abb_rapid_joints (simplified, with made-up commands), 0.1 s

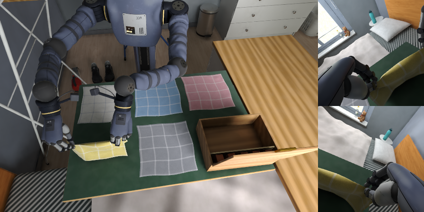R joints 84 20 -68 49 -114 59 -156, 779 -147 137, 4 18 -98, 99 10 6, 0, tips 19 43 123, 24 56 126, 6 51 124, -11 44 55, -22 42 50. L joints 73 6 -50 61 30 -78 49, 739 25 139, 8 -16 -98, -99 -11 -6, 0, tips 18 -47 122, 24 -58 126, 6 -52 123, -10 -43 55, -22 -42 51. Torso joints 577. Base. Camera 1029 220 799, -57 -5 -82, -10 100 0
T_ROB_R: MoveAbsJ [83.7,20.3,-68.4,48.6,-113.5,59.3,-155.8], v10, fine, tool0;
T_ROB_R: g_MoveTo 0.0;
T_ROB_R: Set_thumb [18.5,43.4,122.7];
T_ROB_R: Set_index [24.2,55.7,125.8];
T_ROB_R: Set_middle [5.6,51.3,123.9];
T_ROB_R: Set_ring [-10.6,43.6,55.2];
T_ROB_R: Set_little [-22.2,41.9,50.3];
T_ROB_L: MoveAbsJ [73.2,5.5,-49.9,60.7,30.3,-77.7,49.0], v10, fine, tool0;
T_ROB_L: g_MoveTo 0.0;
T_ROB_L: Set_thumb [18.0,-46.5,121.8];
T_ROB_L: Set_index [23.7,-57.6,126.2];
T_ROB_L: Set_middle [6.2,-51.7,123.5];
T_ROB_L: Set_ring [-9.8,-43.0,55.3];
T_ROB_L: Set_little [-21.9,-42.1,50.6];
Set_torso [577.2];
Set_base [0.0,0.0,0.0];

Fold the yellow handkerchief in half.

T_ROB_R: MoveAbsJ [85.4,20.1,-68.2,48.2,-112.8,60.9,-156.2], v150, fine, tool0;
T_ROB_R: Set_thumb [16.5,53.3,118.3];
T_ROB_R: Set_index [22.2,45.6,121.8];
T_ROB_R: Set_middle [6.1,46.3,121.1];
T_ROB_R: Set_ring [-9.9,43.6,55.3];
T_ROB_R: Set_little [-21.8,41.9,50.3];
T_ROB_L: MoveAbsJ [74.8,5.2,-49.3,60.3,30.9,-79.1,48.5], v150, fine, tool0;
T_ROB_L: Set_thumb [16.8,-54.0,118.8];
T_ROB_L: Set_index [21.8,-46.3,122.2];
T_ROB_L: Set_middle [6.0,-48.3,121.5];
T_ROB_L: Set_ring [-10.0,-43.8,55.4];
T_ROB_L: Set_little [-22.2,-42.1,51.1];
